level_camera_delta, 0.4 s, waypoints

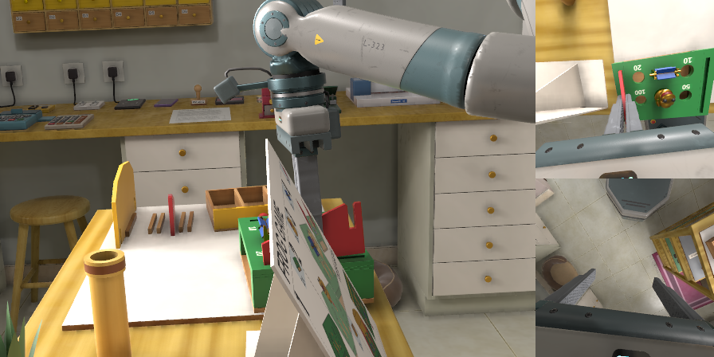R 118 157 1680, 0 100 0, -58 0 -82, 128. L 43 313 878, 7 100 -7, -11 8 99, 5. Base. Camera 406, -1 26 97, 100 4 0

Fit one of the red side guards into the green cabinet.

R500500500500500500500 L501509497509500501495 B500500500
